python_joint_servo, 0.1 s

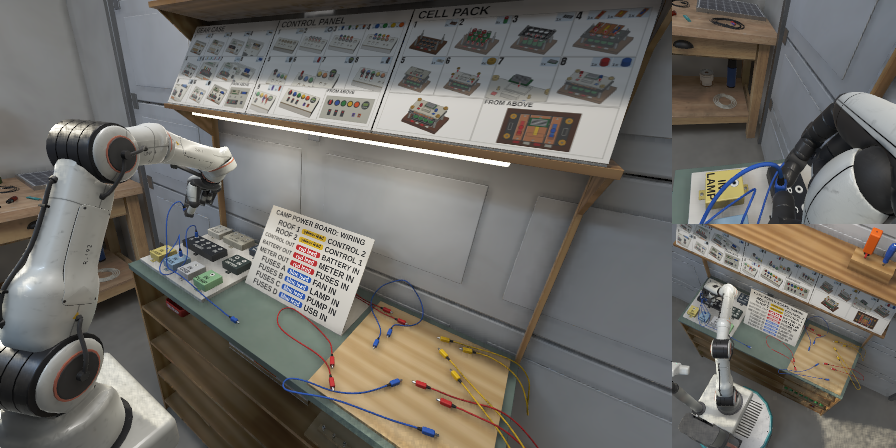R joints -24 24 85 -114 -62 147, 575 434 223, -28 27 -92, 55 83 8, 0, tips 23 51 155, 26 79 158, 9 64 89, -14 61 79, -31 60 72. Torso joints 489. Base. Camera 11 -547 662, 78 48 -40, 55 -83 6
arm.servo_j([-0.428, 0.427, 1.480, -1.984, -1.090, 2.562])
arm.gripper.move(0.000)
arm.move_thumb(0.023, 0.051, 0.155)
arm.move_index(0.026, 0.079, 0.158)
arm.move_middle(0.009, 0.064, 0.089)
arm.move_ring(-0.014, 0.061, 0.079)
arm.move_little(-0.031, 0.060, 0.072)
torso.move(0.489)
base.move(0.000, 0.000, 0.000)

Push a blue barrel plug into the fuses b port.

arm.servo_j([-0.438, 0.553, 1.354, -1.989, -1.014, 2.619])
arm.move_thumb(0.026, 0.067, 0.148)
arm.move_index(0.029, 0.062, 0.148)
arm.move_ring(-0.014, 0.062, 0.078)
